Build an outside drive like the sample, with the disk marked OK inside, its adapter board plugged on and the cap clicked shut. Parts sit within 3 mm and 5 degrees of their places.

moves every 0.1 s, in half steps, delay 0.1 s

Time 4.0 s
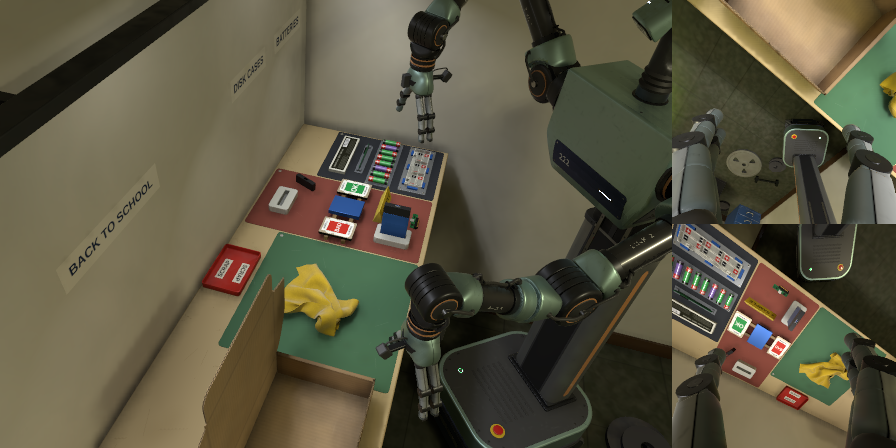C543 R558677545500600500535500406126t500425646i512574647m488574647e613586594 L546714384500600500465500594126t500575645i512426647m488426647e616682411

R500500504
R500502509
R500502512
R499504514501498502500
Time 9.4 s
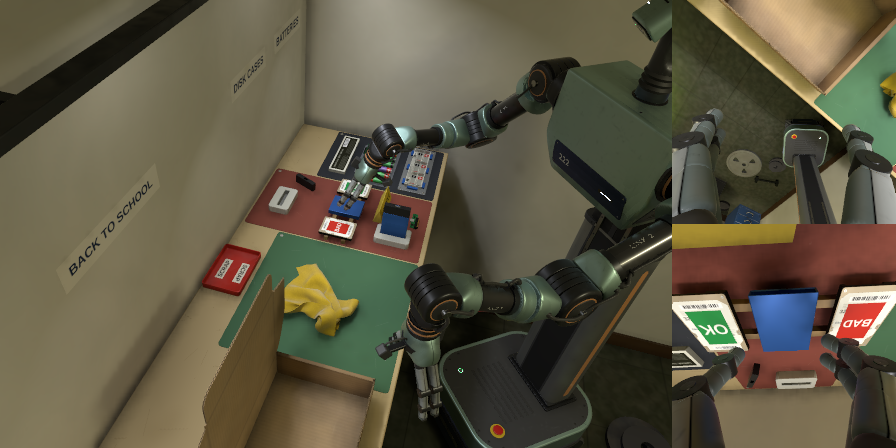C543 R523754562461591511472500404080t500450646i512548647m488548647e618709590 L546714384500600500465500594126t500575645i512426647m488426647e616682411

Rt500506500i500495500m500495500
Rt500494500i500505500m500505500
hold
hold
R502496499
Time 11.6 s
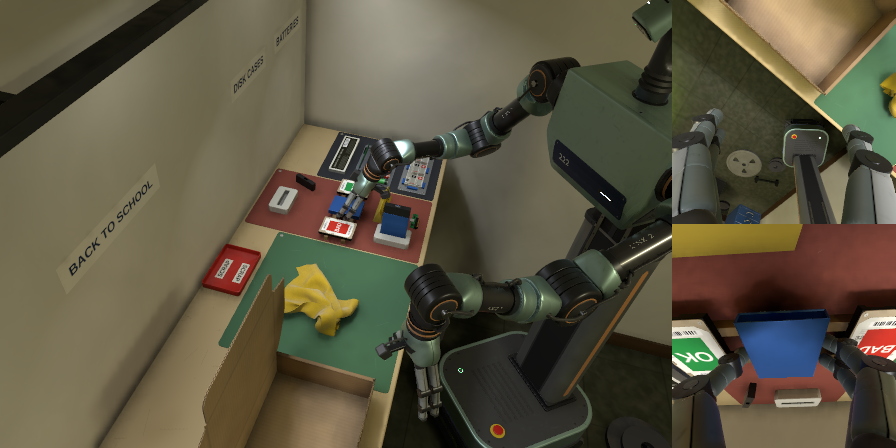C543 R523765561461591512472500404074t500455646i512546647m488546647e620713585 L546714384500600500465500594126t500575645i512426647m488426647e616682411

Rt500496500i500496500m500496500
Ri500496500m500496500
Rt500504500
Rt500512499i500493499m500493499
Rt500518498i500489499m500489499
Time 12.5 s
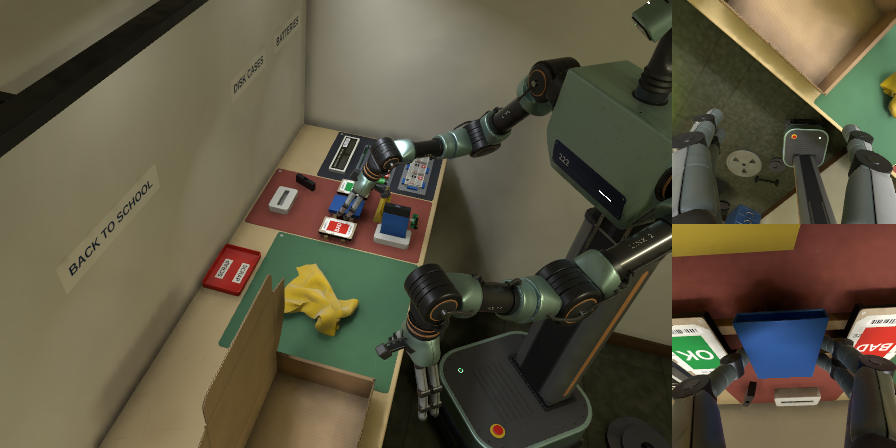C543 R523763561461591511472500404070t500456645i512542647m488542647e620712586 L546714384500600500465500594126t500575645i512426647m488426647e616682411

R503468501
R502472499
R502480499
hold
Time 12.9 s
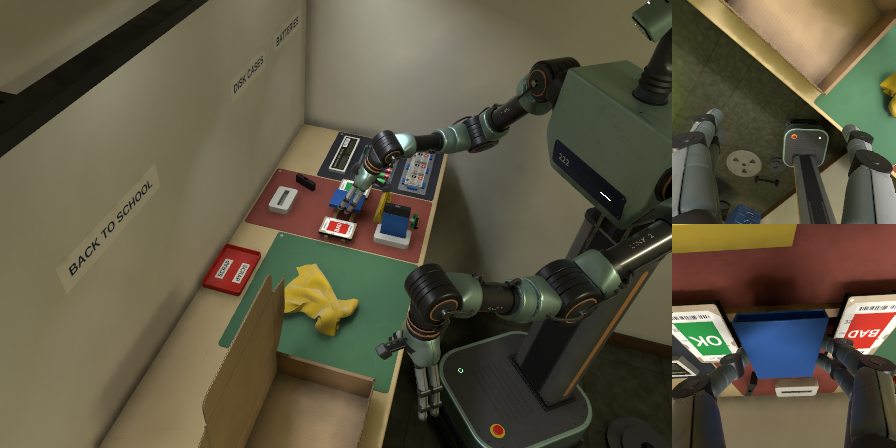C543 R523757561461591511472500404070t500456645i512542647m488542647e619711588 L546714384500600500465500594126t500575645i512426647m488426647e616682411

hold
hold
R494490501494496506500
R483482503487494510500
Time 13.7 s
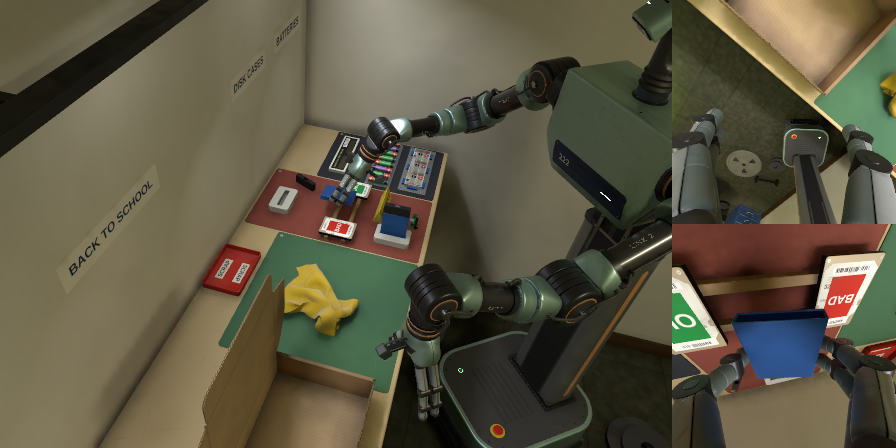C543 R513751561451585484475468409070t500456645i512542647m488542647e616699601 L546714384500600500465500594126t500575645i512426647m488426647e616682410

R449482510429532512500
R453486510430540510500
R459490509432544510500
R464492509434544509500
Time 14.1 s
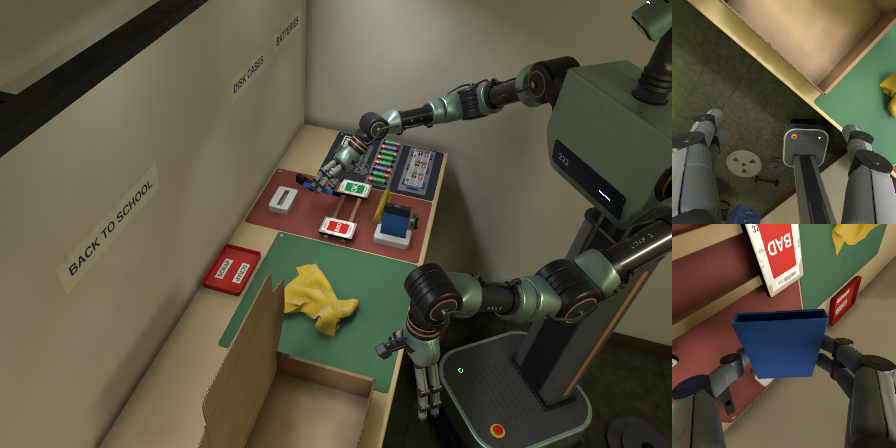C543 R502749563436566459458426447070t500455645i512542646m488542647e616695604 L546714384500600500465500594126t500575645i512426647m488426647e616682410

R466494510434546509500
R468496509434550509500
R472498507436550508500
R473498506438550507500
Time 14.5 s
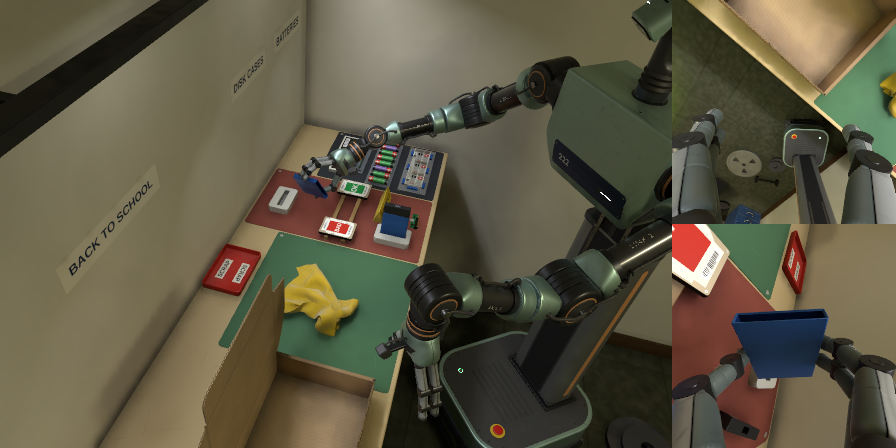C543 R494748565418540459454411506070t500455645i512542646m488542646e618702599 L546714384500600500465500594126t500575645i512426647m488426647e616682410

R478496506446544505500
R481496504452538504500
R486498503460532502500
R492498502473524501500
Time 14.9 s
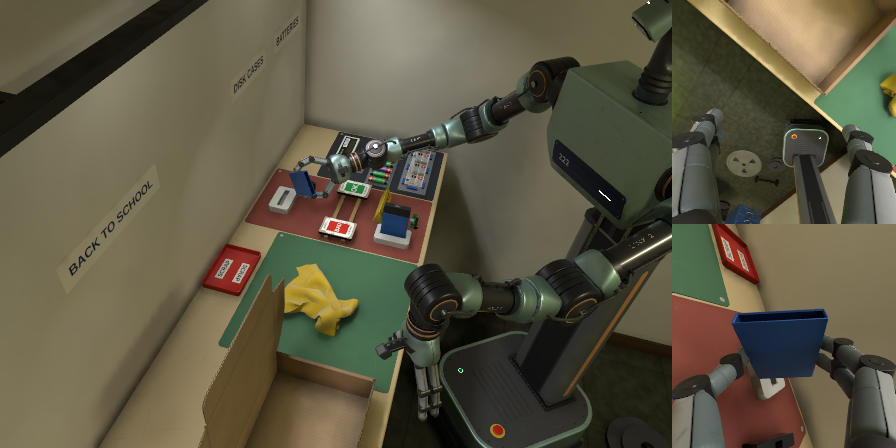C543 R489747566407526474464421550070t500455645i512542646m488542646e619708592 L546714384500600500465500594126t500575645i512426647m488426647e616682410

R496498500485516502500
R497496499487510501500
R498498501488510500500
R497498502488510500500
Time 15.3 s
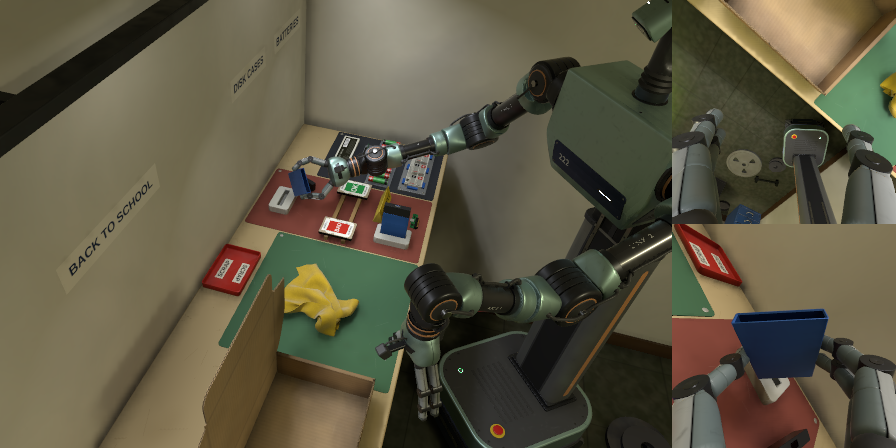C543 R487747567405523481470427562070t500455645i512542646m488542646e619710589 L546714384500600500465500594126t500575645i512426647m488426647e616682411

R496496500487510501500
R496496500488510502500
R497498502488510502500
R497498502485512502500
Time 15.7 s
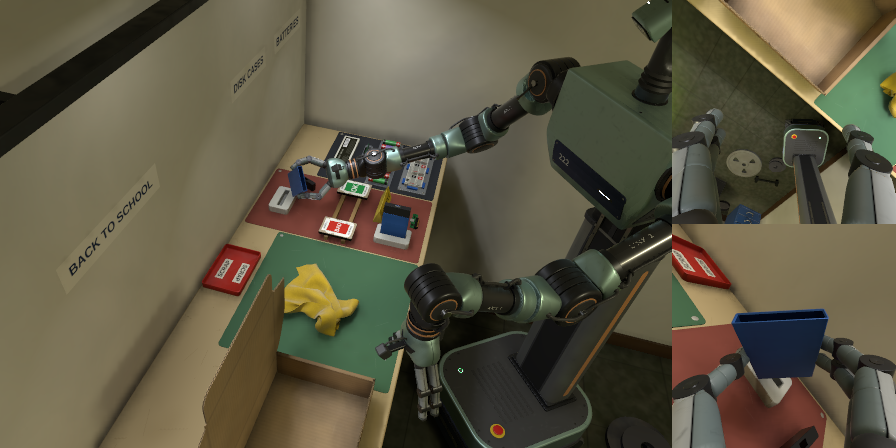C543 R486747567403521486475434571070t500455645i512542646m488542646e618711587 L546714384500600500465500594126t500575645i512426647m488426647e616682411

R490498503473522501500
R485500502461532499500
R479500503454538496500
R475504505448544493500
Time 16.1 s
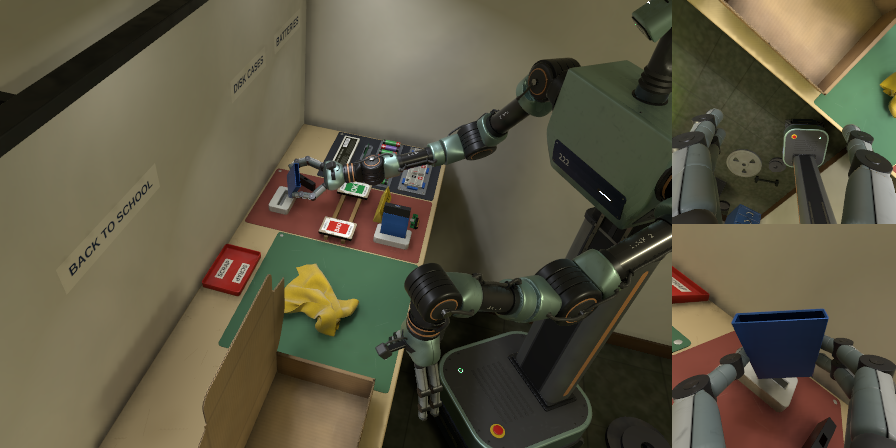C543 R482748569402521502492456589070t500455645i512542646m488542646e615714580 L546714384500600500465500594126t500575645i512426647m488426647e616682411

R473504506444548490500
R476506502448544488500
R481508499455536489500
R488506500467526491500
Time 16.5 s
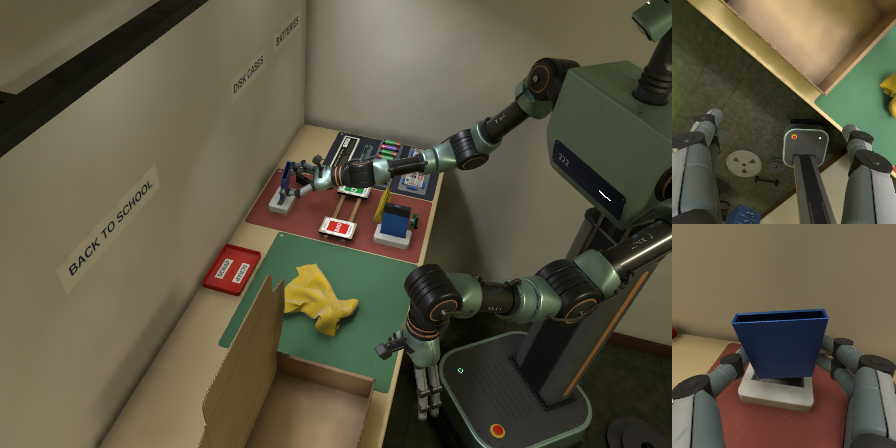C543 R476751570409534522521493597070t500455645i512542646m488542646e607714570 L546714384500600500465500594126t500575645i512426647m488426647e616682411

R495502498482514492500
R500498500494506497500
hold
R503496501500500500500
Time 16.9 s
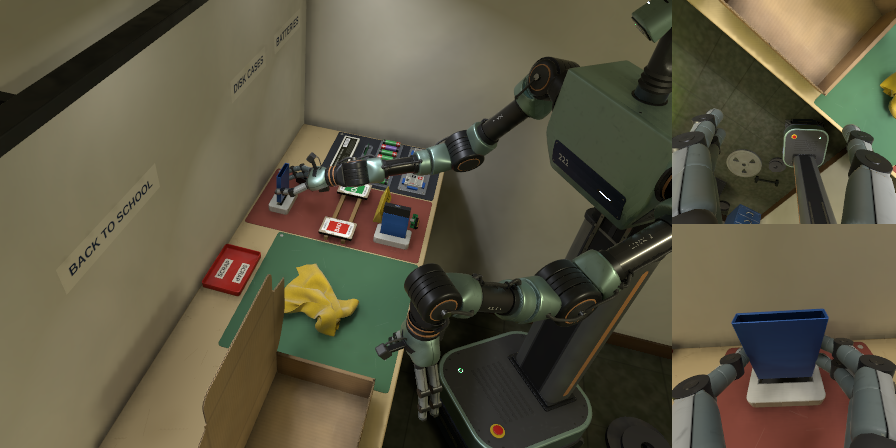C543 R475752570412539525528500596070t500455645i512542646m488542646e605714568 L546714384500600500465500594126t500575645i512426647m488426647e617683411

R502496499
hold
R502498499
R502500499
R502502499
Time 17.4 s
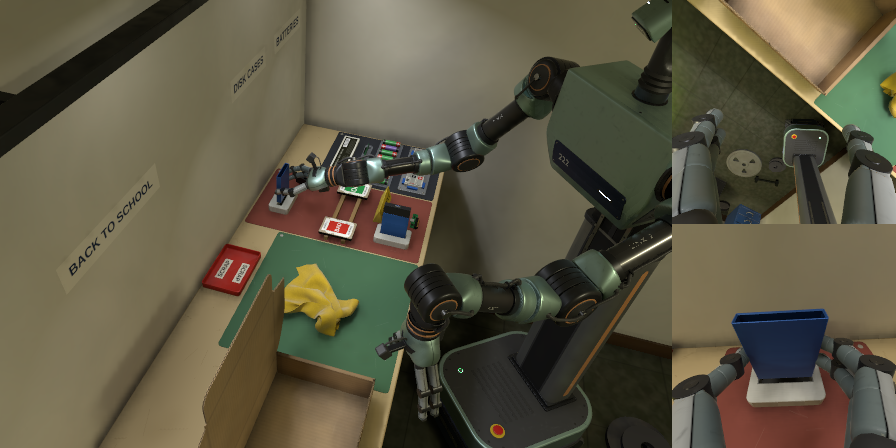C543 R475752570412539525527500596070t500455645i512542646m488542646e605714568 L546714384500600500465500594126t500575645i512426647m488426647e616683411

R502502499
R503504498500498500500
R503506498
R503506501
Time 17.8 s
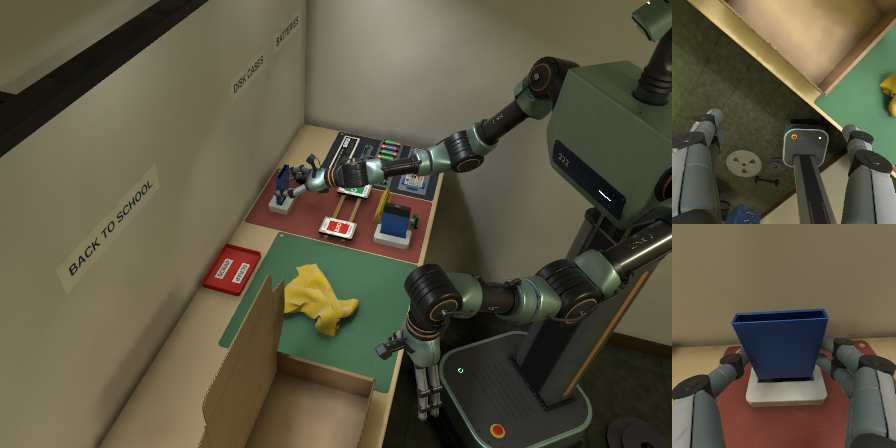C543 R475753569411540524527500596070t500455645i512542646m488542646e604714567 L546714384500600500465500594126t500575645i512426647m488426647e616683411

R503504501
R503506498
R503508498
R502508499
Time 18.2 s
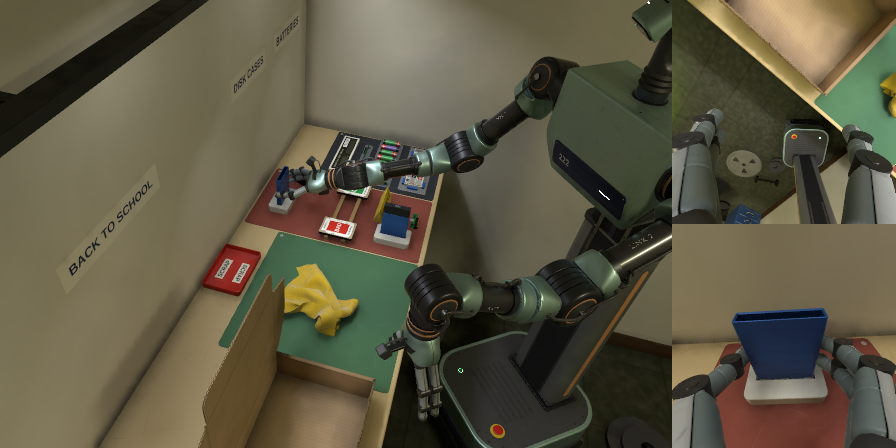C543 R475755569412540524527500596070t500455645i512542646m488542646e604714567 L546714384500600500465500594126t500575645i512426647m488426647e616683411

R502506499
R503506501
R503506501
R502506499
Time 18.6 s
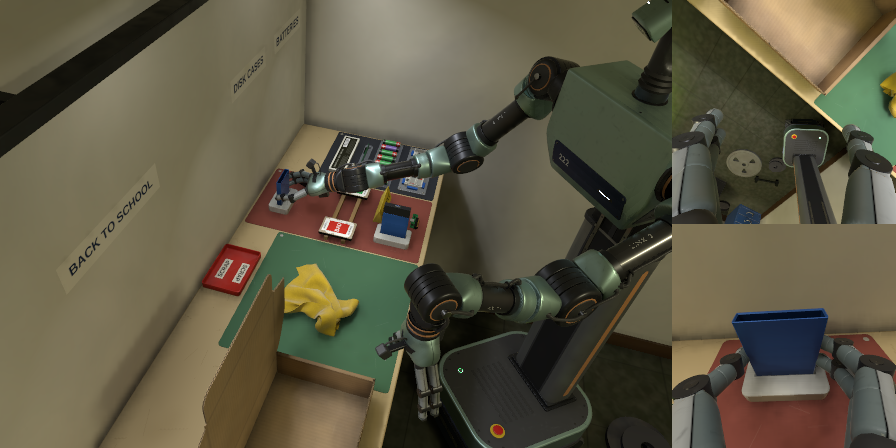C543 R475758570411540524527500596070t500455645i512542646m488542646e604714566 L546714384500600500465500594126t500575645i512426647m488426647e616682411

hold
hold
Rt500515498i500487499m500487499
Rt500506500i500495500m500495500
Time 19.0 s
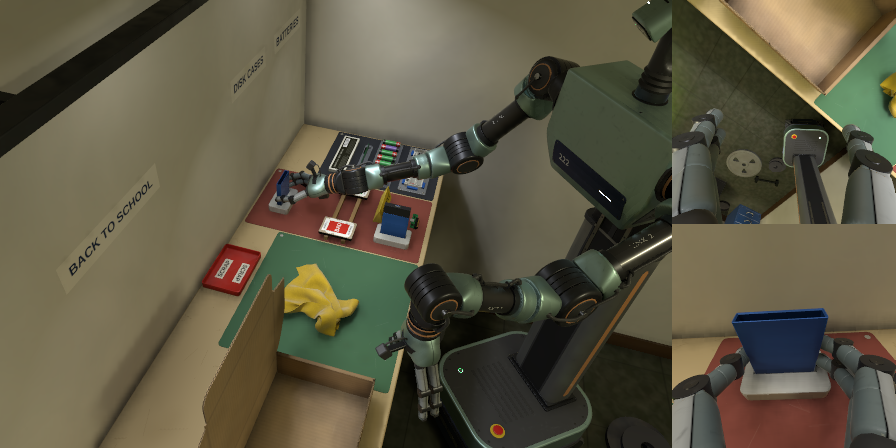C543 R475758570411540524527500596070t500455645i512542647m488542646e604714565 L546714384500600500465500594126t500575645i512426647m488426647e616682411

Rt500499500i500501500m500501500
Rt500498500i500502500m500502500
Rt500497500i500503500m500503500
Rt500496500i500504500m500504500
Rt500495500i500506500m500506500
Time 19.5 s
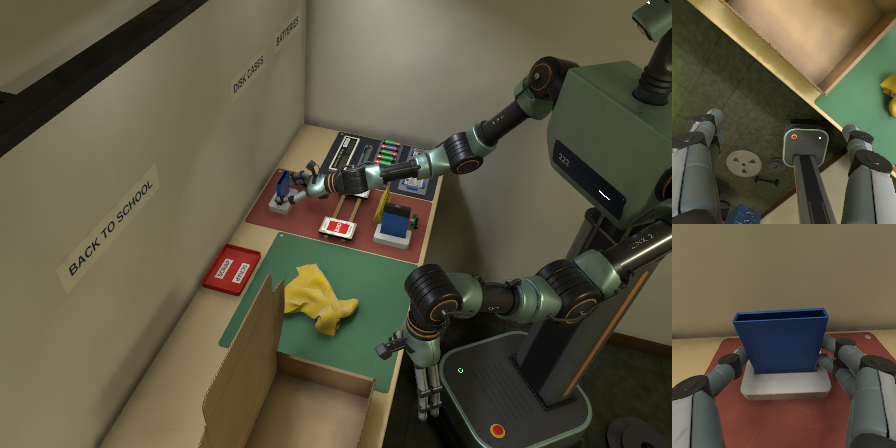C543 R475758569411540524527500596076t500452646i512545647m488545647e604714565 L546714384500600500465500594126t500575645i512426647m488426647e616682411

Rt500497500
Ri500503500m500503500
hold
hold
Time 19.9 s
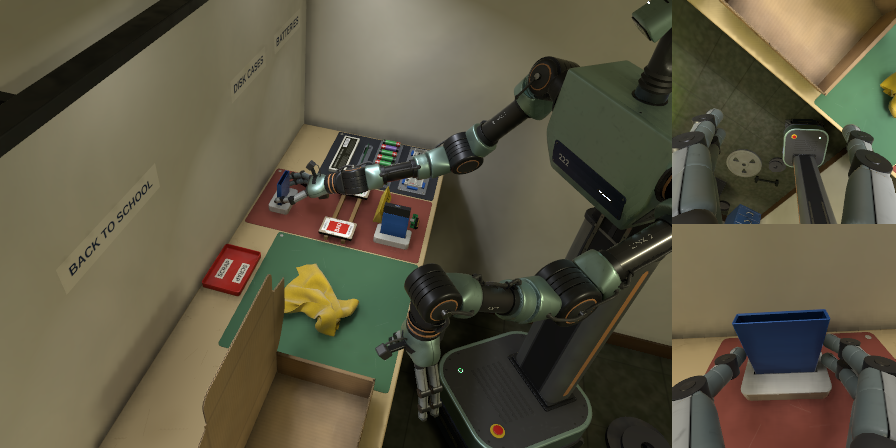C543 R475758569411540524527500596084t500449646i512550647m488550647e604714565 L546714384500600500465500594126t500575645i512426647m488426647e616682411

R507492501
R513486499
R526478497506496499500
R539470496515492494500
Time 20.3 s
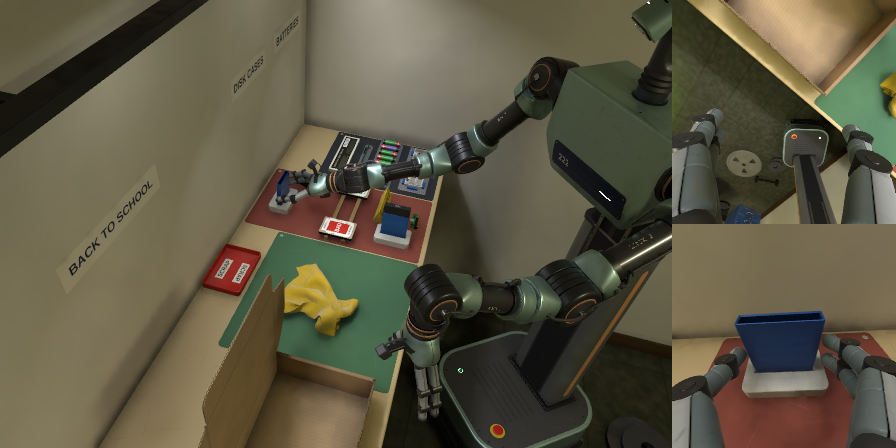C543 R478756569411539524526499597084t500449646i512550647m488550647e607715568 L546715384500600500465500594126t500575645i512426647m488426647e616683411

R550468499527486487500
R554472502540478482500t500501500i500499500m500499500
R555480504548472475500
R550488507550468470500
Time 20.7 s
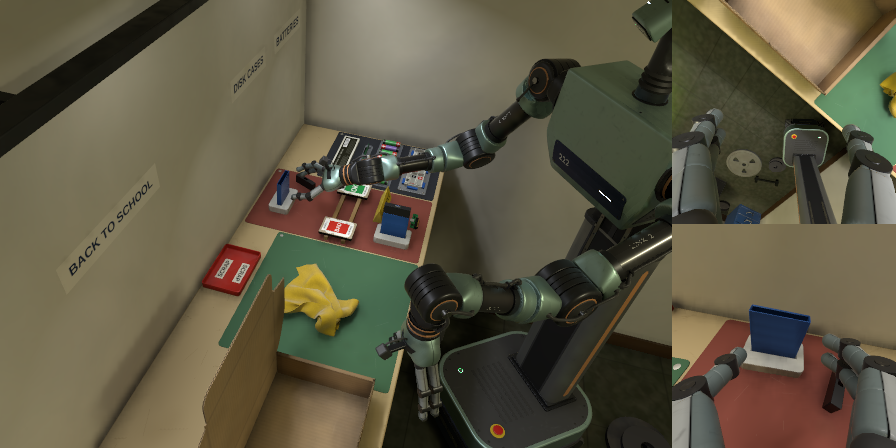C543 R489751570413545522509469595083t500450646i512549647m488549647e616715577 L546714384500600500465500594126t500575645i512426647m488426647e616682411

R546492509553464468500
R544492510555462467500
R544494510554458465500
R543494511553456464500
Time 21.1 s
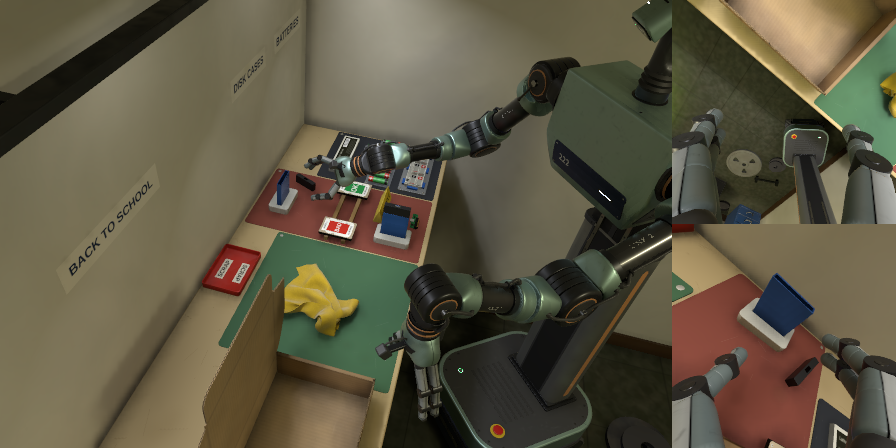C543 R499750572420557519472437573082t500450646i512549647m488549647e621711588 L546714384500600500465500594126t500575645i512426647m488426647e616682410

R543496511552454462500
R542496509550450463500
R539498508547448465500
R540498510546446463500
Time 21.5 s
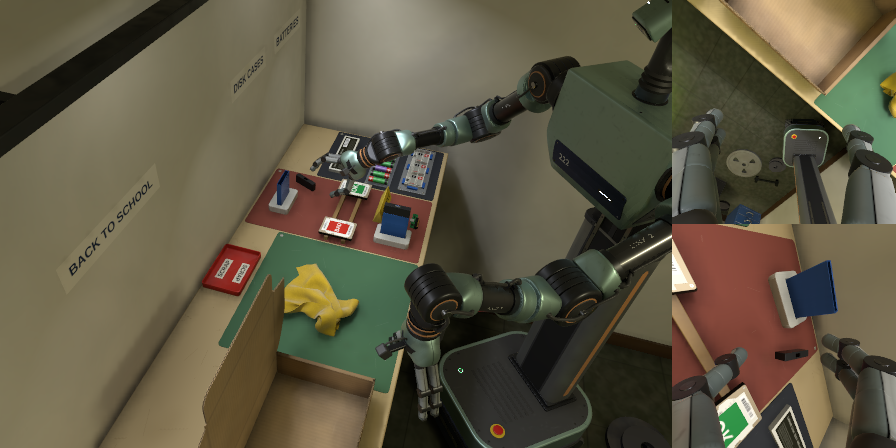C543 R507750574431571516435430529082t500450646i512549647m488549647e621705596 L546714384500600500465500594126t500575645i512426647m488426647e616682410

R541498512543446462500
R540496510540444461500
R540498510536442462500
R543500511533440461500
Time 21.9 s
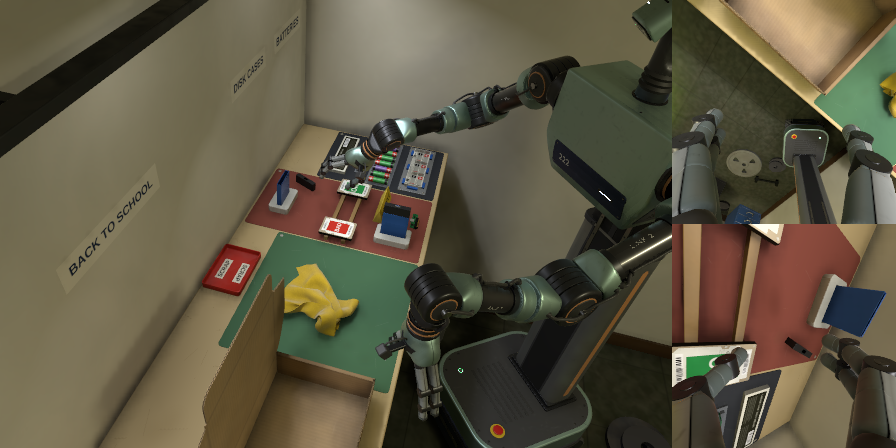C543 R516751576447584514416451477082t500450646i512549647m488549647e619698603 L546714384500600500465500594126t500575645i512426647m488426647e616682410

R543500511529438461500
R541500512523438460500
R542502513520438459500
R544502512513436458500
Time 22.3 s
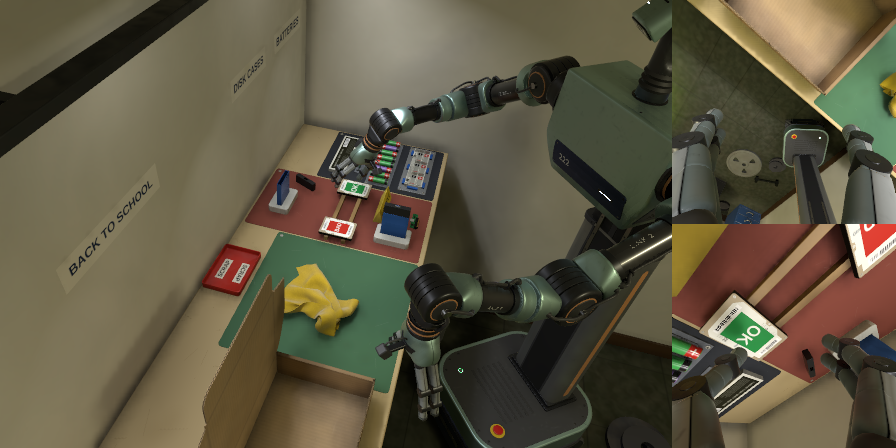C543 R526752579469594511429485432082t500450646i512549647m488549647e616693607 L546714384500600500465500594126t500575645i512426647m488426647e616682410

R545502511506436458500
R546502513500434459500
R545506511492440461500
R543508511487448464500
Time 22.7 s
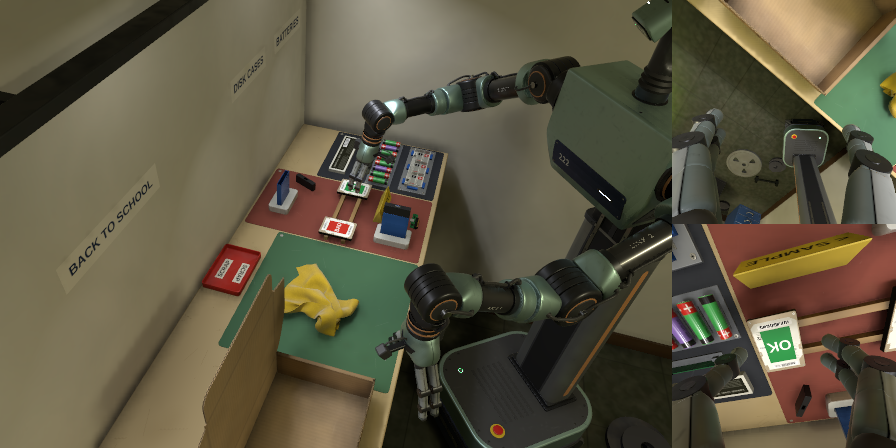C543 R536753582496600503466501406082t500450646i512549647m488549647e613690608 L546714384500600500465500594126t500575645i512426647m488426647e616682410

R533508507487460473500
R523506503488476484500
R513502502492488491500
hold
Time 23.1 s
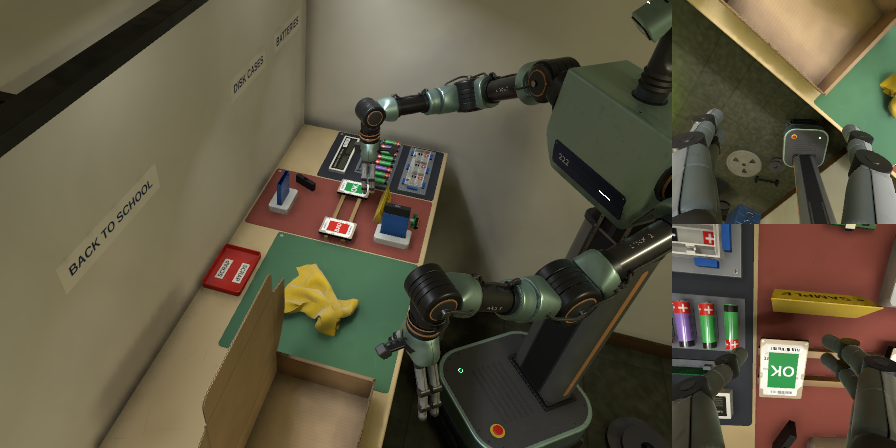C543 R541755583511599495487496401082t500450646i512549647m488549647e612690607 L546714384500600500465500594126t500575645i512426647m488426647e616682410

hold
hold
R503512498503500501500
R502526499
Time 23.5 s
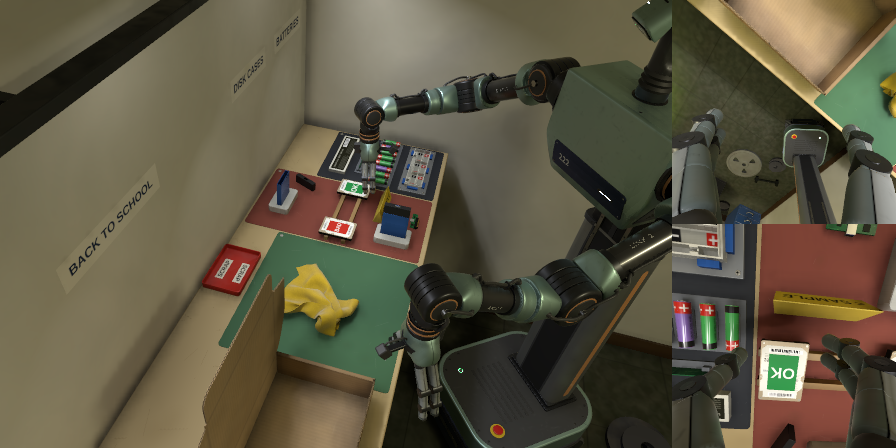C543 R541756583511599495487497401082t500450646i512549647m488549647e612691606 L546714384500600500465500594126t500575645i512426647m488426647e616682410

R502534499
R502536499
R503528498
R503516498
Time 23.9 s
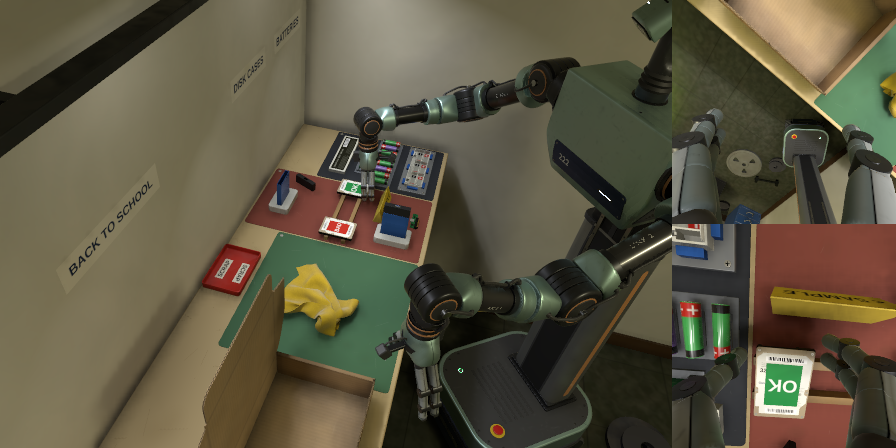C543 R541764582512599496487497401082t500450646i512549647m488549647e612696602 L546714384500600500465500594126t500575645i512426647m488426647e616682410

R502506499
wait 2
Rt500503500i500496500m500496500
Rt500511500i500488500m500488500
Rt500511500
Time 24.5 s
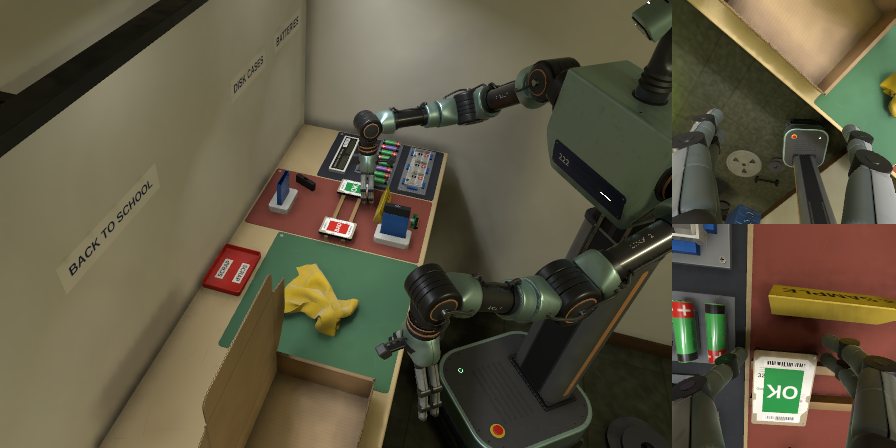C543 R541765582511599496487497401079t500451646i512547647m488547647e612697601 L546714384500600500465500594126t500575645i512426647m488426647e616682411

Rt500498500i500499500m500499500
Rt500504500i500497500m500496500
Rt500517497i500489498m500487498
Rt500534492i500475495m500474495
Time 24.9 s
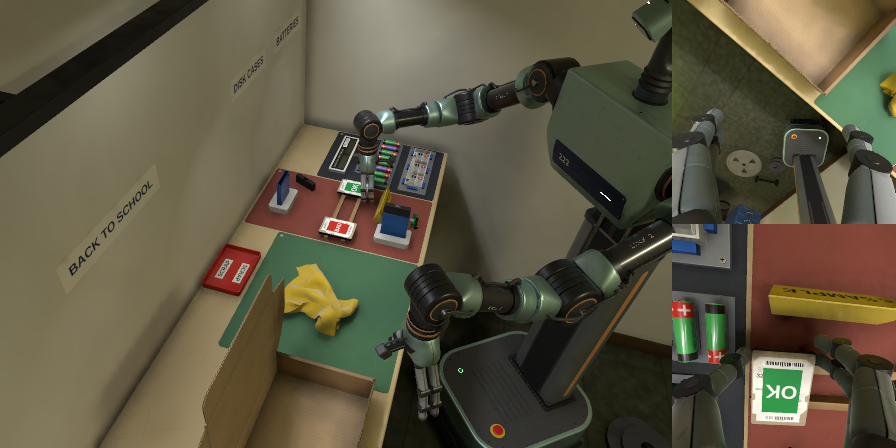C543 R541765582511599496487497401067t500457646i512540647m488541647e612697601 L546714384500600500465500594126t500575645i512426647m488426647e616682411

Rt500530492m500474495
Rt500526494i500485497m500472495
R503492498t500515497i500498501m500474497
R503484498t500508499i500507503m500478498
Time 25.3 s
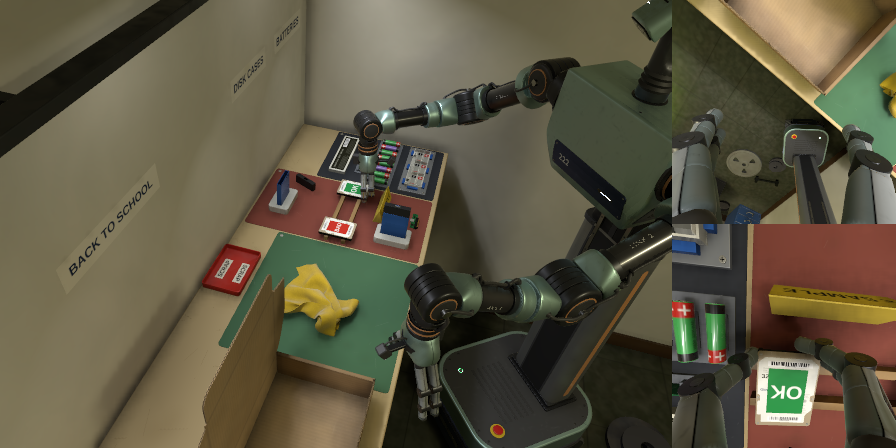C543 R541765582511599496487497401049t500466645i512517642m488546647e612697601 L546714384500600500465500594126t500575645i512426647m488426647e616682411

R503474501t500505500i500511503m500481499
R503464501t500503500i500510502m500484499
R503458498t500503500i500508501m500486499
R503458498t500506499i500504500m500483498
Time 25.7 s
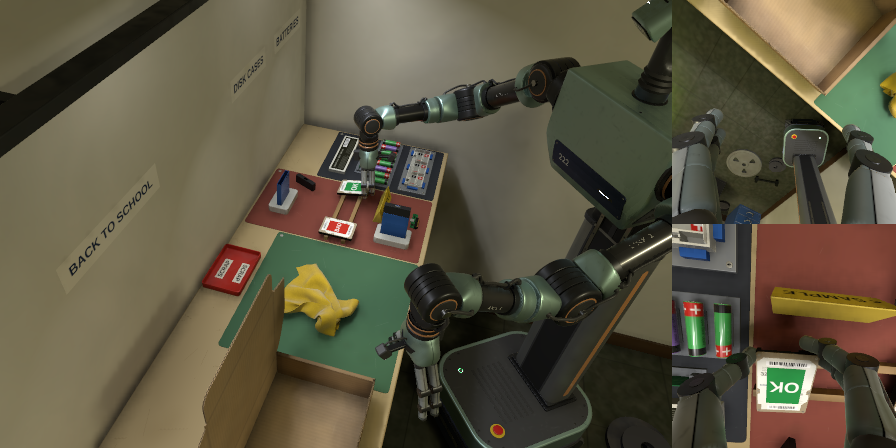C543 R541759583511599496487497401057t500462646i512527646m488543647e612693604 L546714384500600500465500594126t500575645i512426647m488426647e616682410

R503462498t500517497i500494499m500477497
R503470498t500528492i500485496m500469494
R503476501t500532490i500483495m500467492
R503478501t500531491i500487496m500465492
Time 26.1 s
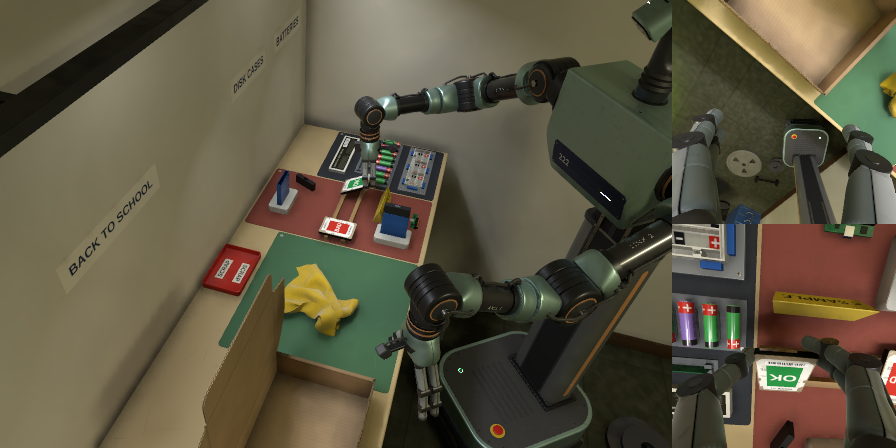C543 R541753582511599496487497401052t500463645i512521644m488543647e611689607 L546714384500600500465500594126t500575645i512426647m488426647e616682410

R503480498m500463491
R503484498t500527492i500498500m500461491
R502488499m500460491
hold
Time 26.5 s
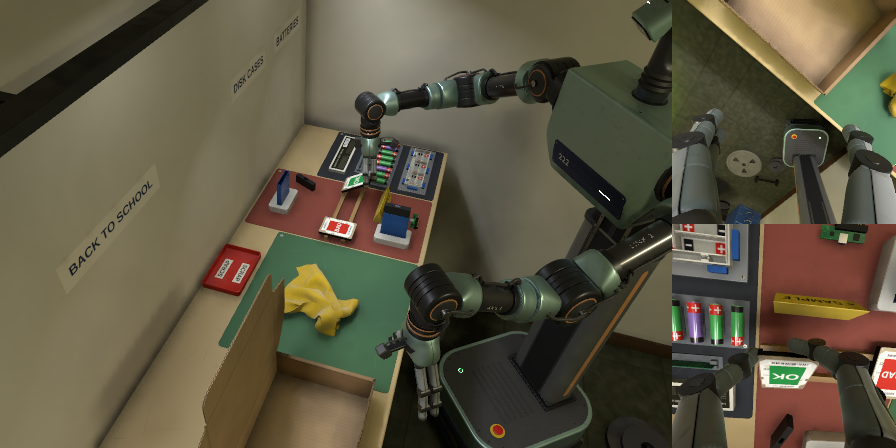C543 R541749582511599496487497401046t500466645i512512641m488545647e611687609 L546714384500600500465500594126t500575645i512426647m488426647e616682410

Rt500525493
hold
R502496499501502502500
R496490497504506507500
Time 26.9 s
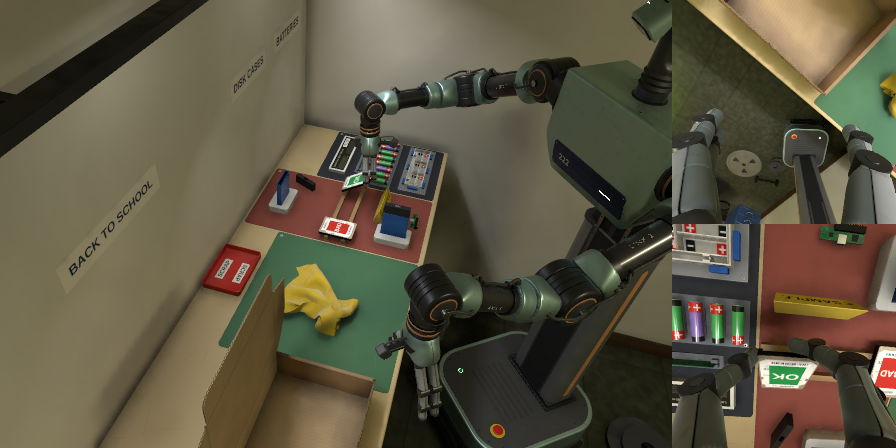C543 R541749582511599496487497401046t500465645i512512641m488545647e611687609 L546714384500600500465500594126t500575645i512426647m488426647e616682410

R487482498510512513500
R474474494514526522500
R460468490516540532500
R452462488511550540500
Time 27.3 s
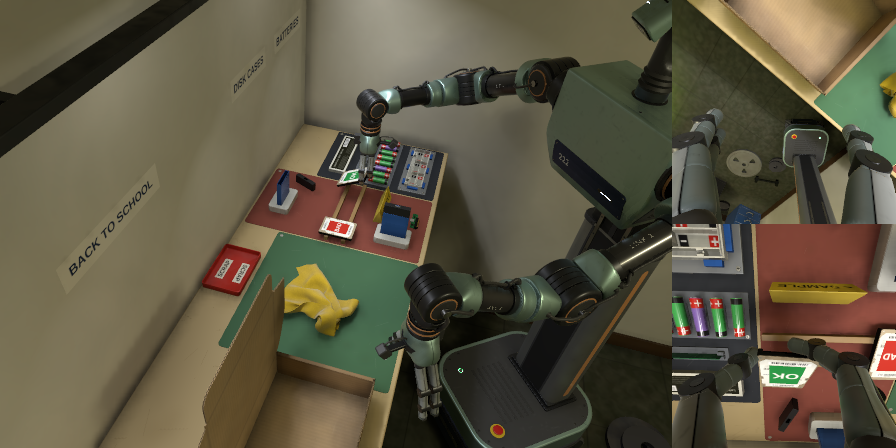C543 R536746582499600503472503404046t500465645i512512641m488545647e611685610 L546714384500600500465500594126t500575645i512426647m488426647e616682410

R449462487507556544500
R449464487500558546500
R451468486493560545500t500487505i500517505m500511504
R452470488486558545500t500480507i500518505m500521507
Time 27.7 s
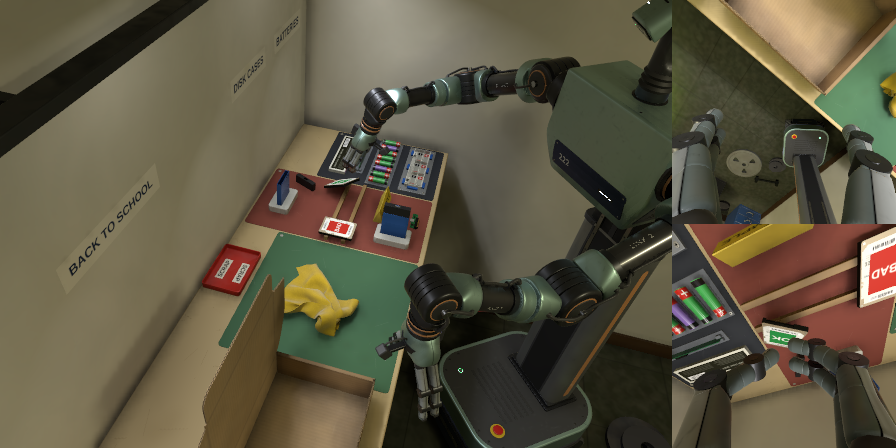C543 R523738579470595513436490424004t500489638i512512641m488508639e611686609 L546714384500600500465500594126t500575645i512426647m488426647e616682410

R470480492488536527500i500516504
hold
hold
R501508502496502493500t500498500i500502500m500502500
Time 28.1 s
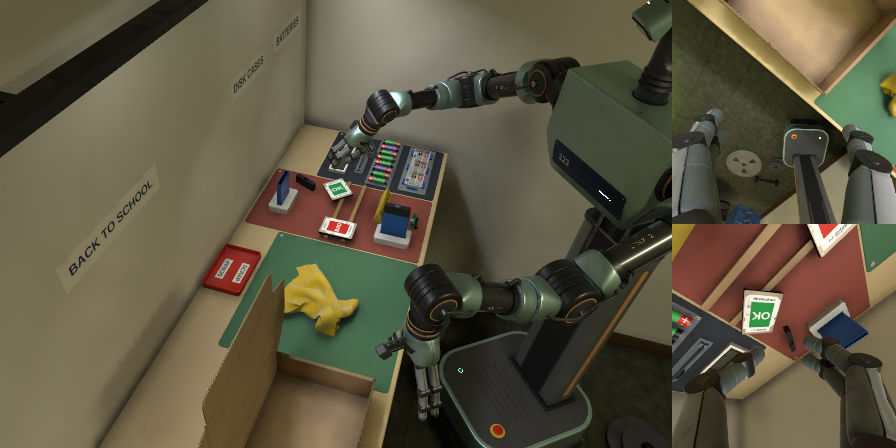C543 R517735578458590515424474441044t500469645i512530646m488529646e611687608 L546714384500600500465500594126t500575645i512426647m488426647e616682411

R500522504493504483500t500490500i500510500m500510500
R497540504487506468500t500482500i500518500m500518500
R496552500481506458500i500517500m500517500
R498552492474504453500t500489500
